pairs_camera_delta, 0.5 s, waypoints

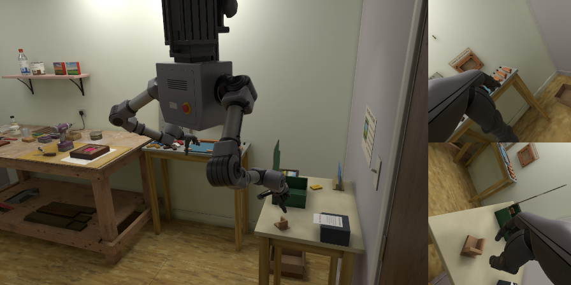R 305 287 1312, 44 85 29, -3 -31 95, 19, tips 15 23 124, 23 70 125, 5 44 74, -11 40 66, -27 38 59. L -139 40 1887, 19 84 51, -55 52 -65, 96, tips 15 12 123, 26 -105 124, 5 -106 125, -16 -106 122, -40 -102 103. Base. Camera 811, -4 -95 -32

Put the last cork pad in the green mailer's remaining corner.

R: position x=-5 y=+10 z=-4 rotation rx=-0.9 ry=+0.9 rz=+0.3 grip=-1 thumb thumb_x=+0 thumb_y=+1 thumb_z=+0 index index_x=+0 index_y=+0 index_z=+0 middle middle_x=+0 middle_y=-1 middle_z=-1 ring ring_x=+0 ring_y=+0 ring_z=+0 little little_x=+0 little_y=+0 little_z=+0 | L: position x=+0 y=+0 z=+0 rotation rx=+0.1 ry=+0.0 rz=+0.0 index index_x=+0 index_y=+0 index_z=+0 middle middle_x=+0 middle_y=+0 middle_z=+0 | base forward=+0 left=+0 turn_left=+0.0
